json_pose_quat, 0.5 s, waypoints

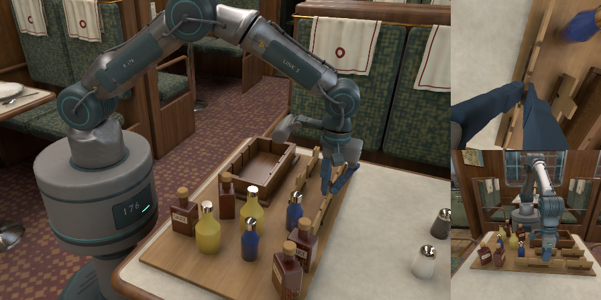R 655 235 65, 0 0 -100, -99 -16 0, 5. Base. Camera 901 -526 619, -52 69 -50, 80 60 -1
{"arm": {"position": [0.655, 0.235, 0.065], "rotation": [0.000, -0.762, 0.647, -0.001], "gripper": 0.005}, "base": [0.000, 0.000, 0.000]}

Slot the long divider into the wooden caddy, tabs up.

{"arm": {"position": [0.643, 0.235, 0.186], "rotation": [0.001, -0.712, 0.702, -0.002], "gripper": 0.000}}
